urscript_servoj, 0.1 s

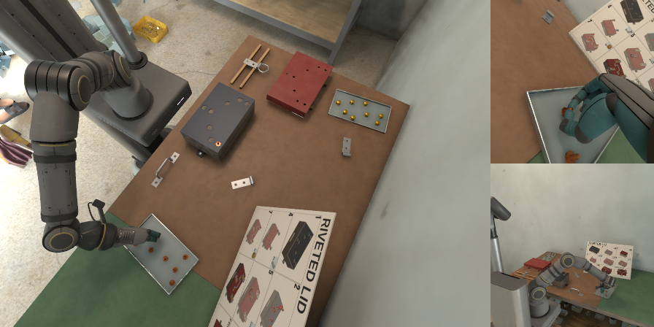R joints 42 42 -21 86 65 69 -116, 417 -322 11, 10 9 -99, 90 42 12, 0, tips 15 31 90, 16 45 92, 6 37 57. Torso joints 502. Base. Camera 675 -208 702, -19 29 -94, 85 52 -1
servoj([0.7348, 0.7406, -0.3743, 1.4982, 1.1413, 1.2086, -2.0295])
rq_move(255)
set_thumb([0.015, 0.031, 0.090])
set_index([0.016, 0.045, 0.092])
set_middle([0.006, 0.037, 0.057])
set_torso([0.502])
set_base([0.000, 0.000, 0.0000])

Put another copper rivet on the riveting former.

servoj([0.6787, 0.6280, -0.3737, 1.5640, 1.0655, 1.2567, -2.0256])
set_thumb([0.015, 0.033, 0.089])
set_index([0.017, 0.043, 0.091])
set_middle([0.005, 0.037, 0.056])
